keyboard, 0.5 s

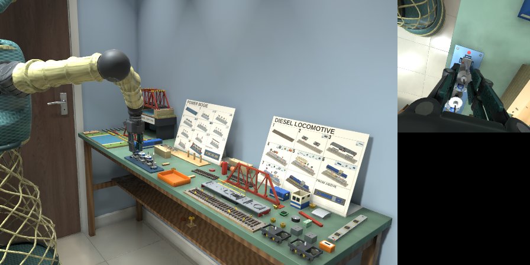R -319 465 1612, -1 100 -1, 79 1 62, 28. Base. Camera 529, 1 22 97, 100 -3 0

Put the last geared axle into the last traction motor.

> d1 z10
